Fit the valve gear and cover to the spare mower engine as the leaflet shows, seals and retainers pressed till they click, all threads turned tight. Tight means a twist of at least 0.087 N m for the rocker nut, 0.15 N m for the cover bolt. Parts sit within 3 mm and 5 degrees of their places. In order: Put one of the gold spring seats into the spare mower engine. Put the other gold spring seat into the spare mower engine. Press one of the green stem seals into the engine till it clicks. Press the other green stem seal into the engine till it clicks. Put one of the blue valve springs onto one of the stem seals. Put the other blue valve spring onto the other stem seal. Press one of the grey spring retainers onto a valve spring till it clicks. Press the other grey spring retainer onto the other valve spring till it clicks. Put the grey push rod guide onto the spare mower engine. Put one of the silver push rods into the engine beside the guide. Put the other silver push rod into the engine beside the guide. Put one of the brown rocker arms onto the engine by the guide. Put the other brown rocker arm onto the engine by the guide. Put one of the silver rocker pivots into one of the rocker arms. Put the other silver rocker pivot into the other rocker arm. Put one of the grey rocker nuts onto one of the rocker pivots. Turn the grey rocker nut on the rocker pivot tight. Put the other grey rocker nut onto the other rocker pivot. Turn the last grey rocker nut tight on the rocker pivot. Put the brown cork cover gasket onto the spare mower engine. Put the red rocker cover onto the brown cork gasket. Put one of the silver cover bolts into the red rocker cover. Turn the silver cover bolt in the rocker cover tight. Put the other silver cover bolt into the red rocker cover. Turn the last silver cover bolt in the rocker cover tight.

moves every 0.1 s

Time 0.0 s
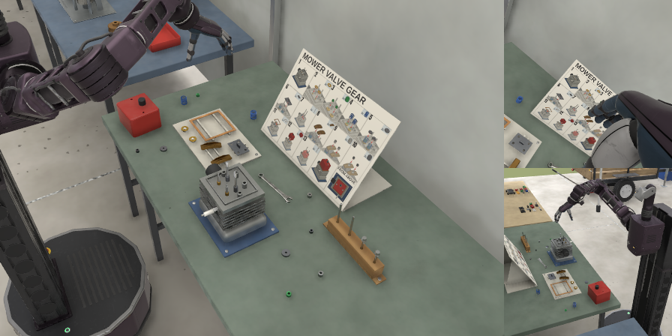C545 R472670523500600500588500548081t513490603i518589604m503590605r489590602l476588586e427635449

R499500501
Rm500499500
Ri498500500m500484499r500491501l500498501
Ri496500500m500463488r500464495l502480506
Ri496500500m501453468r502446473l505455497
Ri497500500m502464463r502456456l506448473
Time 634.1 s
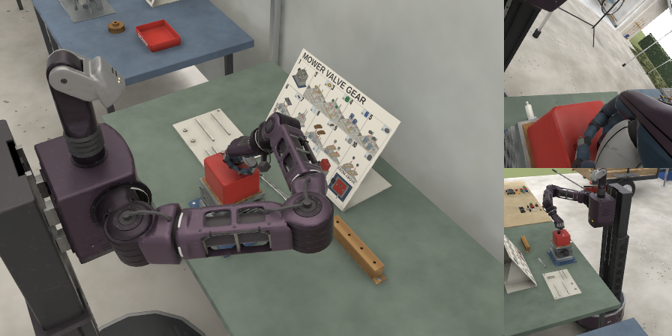C545 R493717466499600510409495541003t515527591i516547592m505537557r491535551l482534546e525672390

R499506501
R499505501
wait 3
Rt500502499i501497499
Rt500500501i500499500
Rt500498500i500502500
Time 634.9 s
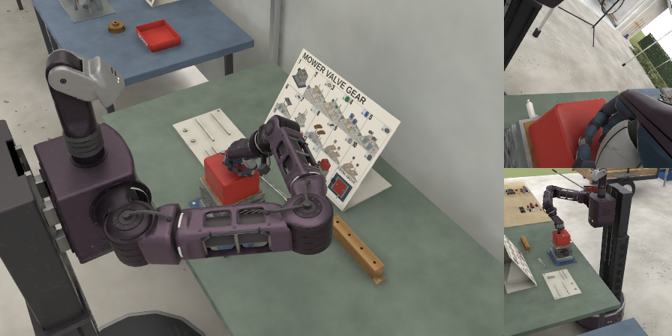C545 R493719466499600510409495542003t515527590i516548592m505537557r491535551l482534546e525673390

Rt500495501i499504500
hold
Rt500498500
R498499500497500500500t500501500i500503500m500500501r500500501l500500501
R498497500492500499500m500500503r500500502
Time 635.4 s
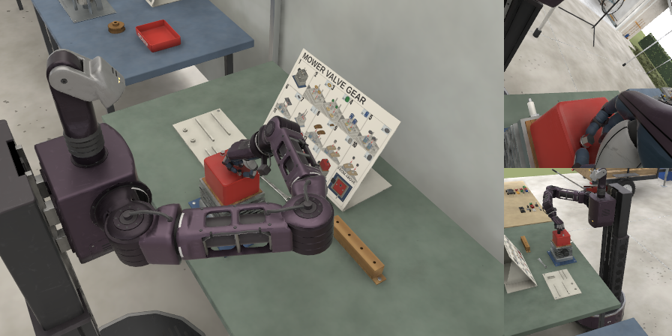C545 R493719466499600509409496541009t515523591i515552592m505537557r491535551l482534546e525673390

R499497500491500499500t500505500i501495500m500500505r500499505l500499504
R499498501t500505500i500495500r500499504
Ri500495500
Rt500503500i500499500
Rt500499499i500498499
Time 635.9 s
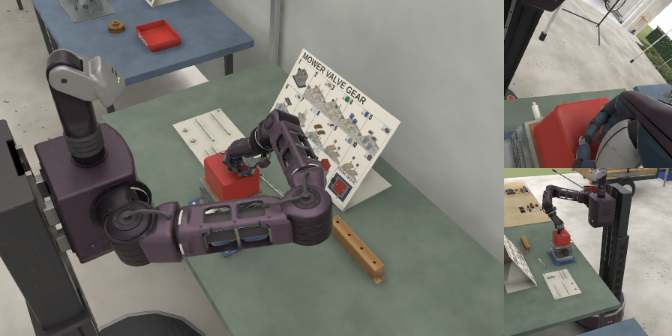C545 R493719466500600501409500542003t515528591i515549592m505537562r492534556l482533550e525671394

Rt500501497i501495497m500500498r500500498l501500498
R499500500500512499500t500501498m500500497
R500500500500534499500t500504498i501494497r500500497e498485477
R501499500500548500500i501494498m500500497l500500498
R501499500501551501500t501506498i501493497r500500498e492466475
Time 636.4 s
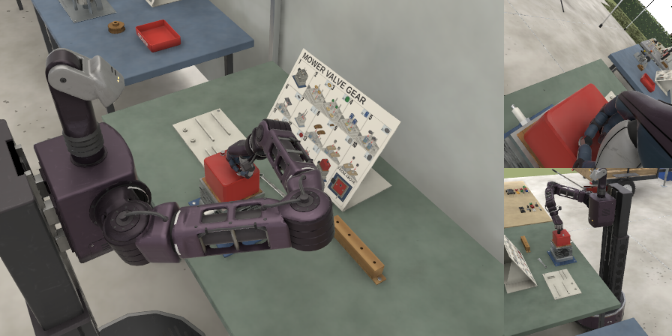C545 R493719466501600500436501577003t514528590i515549592m505537558r492534553l482533548e524666387

R501500500501548500500i501492497m500500497r500500498l501500498
R500500499501545500500t501507497i501492496r500500498l501501498e486457495
R499500499500542500500t501508497i502491496m500500497r500500498
R499500499500541501500i502491495r500500498l500500498e493481506
R499501499500545501500m500500498r500501498l500500498
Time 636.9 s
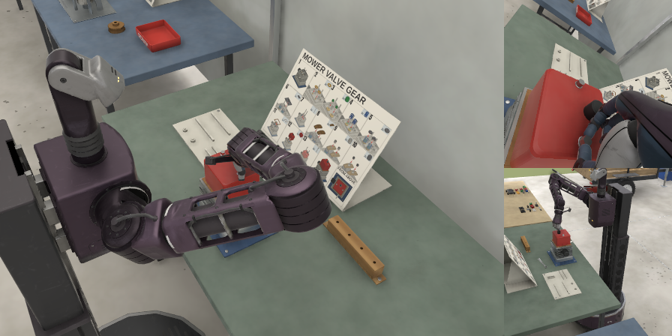C545 R494719465500600500504500600003t514528590i516549592m505537555r492534550l482533545e519651385

R499500499501552500500
R499500499501557500500e497494539
R498500500501560500500m500501499r500501499l500501499e484474555
R498500500500560499500e465454565
R498500500500560499500e450448566
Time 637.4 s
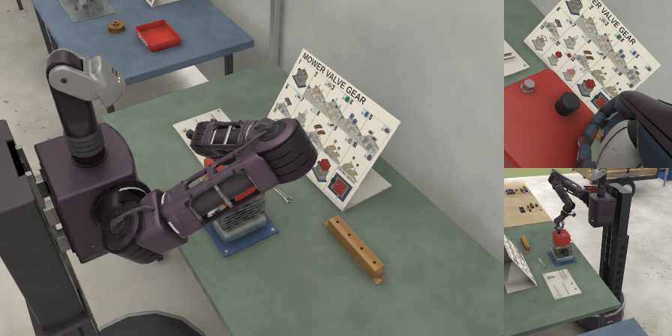C545 R494719465499600500584501554003t514528590i516548592m505538553r492535548l482534543e514642404

R498500500500560499500e444456561
R498499500500560499500r500501499l500501500e445469553
R499499500500560499500
R499499501500560499500e485508532
R498500501500560500500e489510527
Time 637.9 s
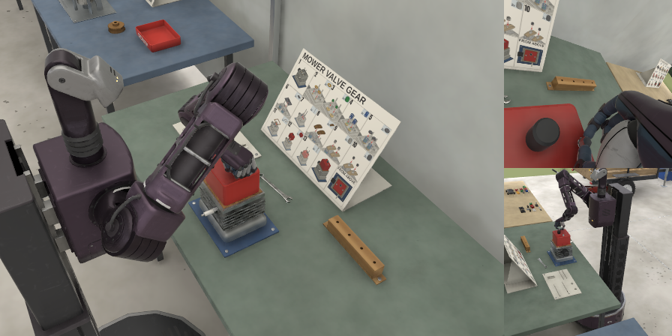C545 R493719464500600501591500458003t513527591i516548592m505538553r492536547l482535543e494631427

R498500501500560500500e482504525
R498500501500561500500e476499523
R498500501500559500500t503508496i501493496e471497522
R499500502500543500500t501503498i500497498e475497517
Rt500499500i500501500
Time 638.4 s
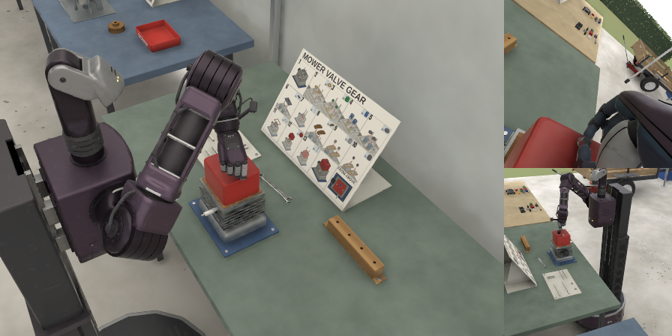C545 R492719464500600500529500404004t514527591i516548592m505538553r492536547l482535543e483631438

R500499501501505500500t500497500i500503500
Rt499495500i500504500
R500500501t500495501
Rt500496501
Rt501496501
R499500502500499500500t501495501
